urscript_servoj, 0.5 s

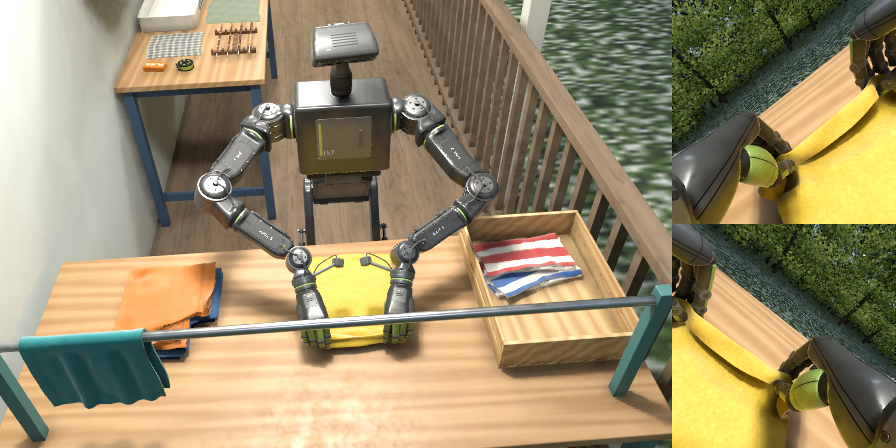R joints 84 31 -112 90 17 -41 96, 624 -91 837, 32 13 -94, 93 16 33, 0, tips 18 44 122, 20 60 126, 4 57 126, -13 51 122, -28 53 109. L joints 68 32 -89 89 18 -46 77, 623 77 835, 31 -14 -94, -93 16 -33, 1, tips 15 -38 124, 22 -55 127, 1 -53 126, -12 -47 122, -27 -49 109. Torso joints 391. Base. Camera 1617 -79 2119, -75 2 -66, 6 100 -3
servoj([1.4652, 0.5450, -1.9573, 1.5624, 0.2939, -0.7192, 1.6783]) # right
rq_move(255) # right
set_thumb([0.018, 0.044, 0.122]) # right
set_index([0.020, 0.060, 0.126]) # right
set_middle([0.004, 0.057, 0.126]) # right
set_ring([-0.013, 0.051, 0.122]) # right
set_little([-0.028, 0.053, 0.109]) # right
servoj([1.1856, 0.5560, -1.5485, 1.5497, 0.3073, -0.8108, 1.3360]) # left
rq_move(253) # left
set_thumb([0.015, -0.038, 0.124]) # left
set_index([0.022, -0.055, 0.127]) # left
set_middle([0.001, -0.053, 0.126]) # left
set_ring([-0.012, -0.047, 0.122]) # left
set_little([-0.027, -0.049, 0.109]) # left
set_torso([0.391])
set_base([0.000, 0.000, 0.0000])

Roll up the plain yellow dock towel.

servoj([1.3244, 0.5890, -1.8912, 1.6551, -0.1090, -0.8755, 1.8502]) # right
set_thumb([0.021, 0.075, 0.104]) # right
set_index([0.020, 0.035, 0.116]) # right
set_middle([0.004, 0.045, 0.120]) # right
set_little([-0.027, 0.052, 0.109]) # right
servoj([1.0481, 0.5866, -1.5069, 1.6460, -0.1055, -0.8674, 1.5333]) # left
rq_move(255) # left
set_thumb([0.021, -0.077, 0.103]) # left
set_index([0.019, -0.028, 0.114]) # left
set_middle([0.005, -0.041, 0.119]) # left
set_ring([-0.012, -0.047, 0.121]) # left
set_little([-0.027, -0.050, 0.109]) # left
